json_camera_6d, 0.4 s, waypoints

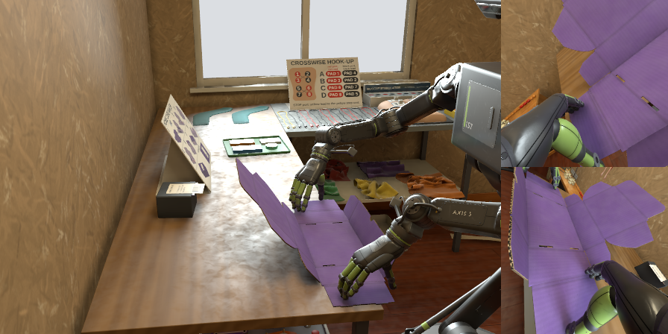R 198 114 1577, -1 94 34, -63 26 -73, 96, tips 15 -8 123, 21 106 124, 4 104 126, -13 107 122, -28 104 102. L 273 279 1134, 3 93 36, 100 -6 7, 96, tips 15 13 123, 21 -106 124, 2 -108 125, -12 -107 122, -27 -101 104. Base. Camera 1447, -2 -93 -36
{"right": {"position": [0.198, 0.114, 1.577], "rotation": [0.777, 0.220, -0.590, -0.630, 0.264, -0.731], "gripper": 0.096, "thumb": [0.015, -0.008, 0.123], "index": [0.021, 0.106, 0.124], "middle": [0.004, 0.104, 0.126], "ring": [-0.013, 0.107, 0.122], "little": [-0.028, 0.104, 0.102]}, "left": {"position": [0.273, 0.279, 1.134], "rotation": [-0.089, -0.352, 0.932, 0.996, -0.061, 0.073], "gripper": 0.096, "thumb": [0.015, 0.013, 0.123], "index": [0.021, -0.106, 0.124], "middle": [0.002, -0.108, 0.125], "ring": [-0.012, -0.107, 0.122], "little": [-0.027, -0.101, 0.104]}, "base": [0.000, 0.000, 0.000]}

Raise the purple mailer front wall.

{"right": {"position": [0.201, 0.120, 1.580], "rotation": [0.778, 0.215, -0.590, -0.628, 0.286, -0.724], "gripper": 0.096, "thumb": [0.015, -0.009, 0.123], "index": [0.021, 0.106, 0.124], "middle": [0.005, 0.100, 0.127], "ring": [-0.013, 0.107, 0.121], "little": [-0.028, 0.104, 0.102]}, "left": {"position": [0.275, 0.281, 1.140], "rotation": [-0.086, -0.352, 0.932, 0.994, -0.098, 0.055], "gripper": 0.096, "thumb": [0.015, 0.012, 0.123], "index": [0.021, -0.106, 0.125], "middle": [0.005, -0.105, 0.125], "ring": [-0.012, -0.106, 0.122], "little": [-0.028, -0.104, 0.102]}, "base": [0.000, 0.000, 0.000]}
